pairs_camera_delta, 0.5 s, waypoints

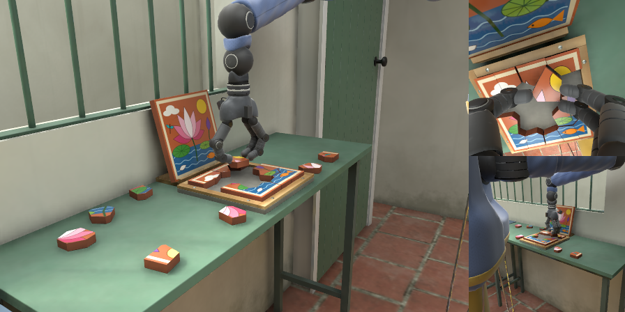R 12 10 1132, 1 96 27, 81 -17 56, 43, tips 0 -35 159, 15 30 160, -15 31 160. Base. Camera 1189, -2 -96 -28

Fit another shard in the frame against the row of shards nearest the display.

position x=+2 y=+12 z=+3 rotation rx=+1.1 ry=+0.5 rz=+0.0 grip=-15 thumb thumb_x=+0 thumb_y=+6 thumb_z=-3 index index_x=+0 index_y=-6 index_z=-2 middle middle_x=+0 middle_y=-6 middle_z=-2
